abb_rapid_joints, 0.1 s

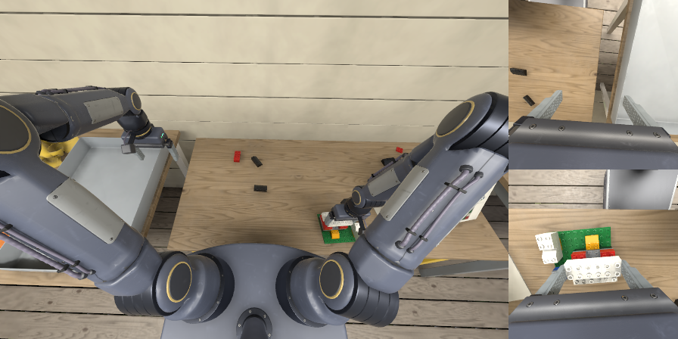R joints 12 35 -22 130 -37 8 2, 296 -329 99, 0 0 -100, -9 100 0, 94. L joints 1 18 -14 98 -17 60 -6, 437 344 308, 0 0 -100, 0 100 0, 110. Torso joints 574. Base. Camera 43 2 835, 55 1 -83, 2 -100 0
T_ROB_R: MoveAbsJ [12.3,34.9,-21.9,130.4,-37.4,8.1,2.0], vmax, fine, tool0;
T_ROB_R: g_MoveTo 94.4;
T_ROB_L: MoveAbsJ [1.0,18.3,-14.4,97.9,-17.3,60.3,-6.4], vmax, fine, tool0;
T_ROB_L: g_MoveTo 110.0;
Set_torso [574.0];
Set_base [0.0,0.0,0.0];

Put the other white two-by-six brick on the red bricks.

T_ROB_R: MoveAbsJ [12.3,35.5,-22.3,130.5,-37.5,7.4,2.0], vmax, fine, tool0;
T_ROB_R: g_MoveTo 84.4;
Set_base [0.1,-0.2,0.0];
